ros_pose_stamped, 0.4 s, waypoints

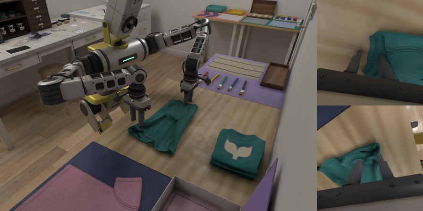R 370 -187 72, 1 -5 -100, -100 4 -1, 38. L 384 151 15, 1 -5 -100, 21 -98 5, 40. Base. Camera 951 -683 660, -56 61 -56, 73 68 1
right_pose: {position: {x: 0.3701, y: -0.1866, z: 0.0717}, orientation: {x: 0.691, y: -0.722, z: 0.022, w: 0.016}}
right_gripper: {position: 0.0380}
left_pose: {position: {x: 0.3841, y: 0.1506, z: 0.0146}, orientation: {x: 0.994, y: 0.108, z: 0.002, w: 0.024}}
left_gripper: {position: 0.0401}
base: {forward: 0.0000, left: 0.0000, turn_left: 0.000}

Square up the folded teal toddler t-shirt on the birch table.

right_pose: {position: {x: 0.3435, y: -0.1826, z: 0.0531}, orientation: {x: 0.659, y: -0.752, z: 0.010, w: 0.007}}
left_pose: {position: {x: 0.3841, y: 0.1506, z: 0.0147}, orientation: {x: 0.994, y: 0.108, z: 0.002, w: 0.024}}
base: {forward: 0.0000, left: 0.0000, turn_left: -0.001}
